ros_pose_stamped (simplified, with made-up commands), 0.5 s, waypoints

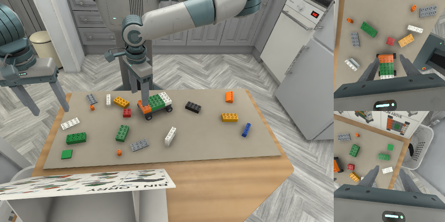R 650 -220 159, 1 0 -100, 15 -99 0, 76. L 536 51 99, 0 0 -100, -87 -50 0, 76. Base. Camera 1064 92 594, -67 9 -74, 8 100 5
right_pose: {position: {x: 0.6499, y: -0.2205, z: 0.1586}, orientation: {x: -0.997, y: -0.074, z: -0.003, w: 0.002}}
right_gripper: {position: 0.0759}
left_pose: {position: {x: 0.5359, y: 0.0513, z: 0.0992}, orientation: {x: 0.867, y: -0.499, z: 0.002, w: 0.000}}
left_gripper: {position: 0.0763}
base: {forward: 0.0000, left: 0.0000, turn_left: 0.000}

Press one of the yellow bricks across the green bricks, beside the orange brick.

right_pose: {position: {x: 0.6501, y: -0.2214, z: 0.1581}, orientation: {x: -0.997, y: -0.074, z: -0.003, w: 0.002}}
left_pose: {position: {x: 0.4939, y: -0.0301, z: 0.0685}, orientation: {x: 0.947, y: -0.322, z: 0.000, w: -0.003}}
left_gripper: {position: 0.0769}
base: {forward: 0.0001, left: 0.0000, turn_left: 0.000}
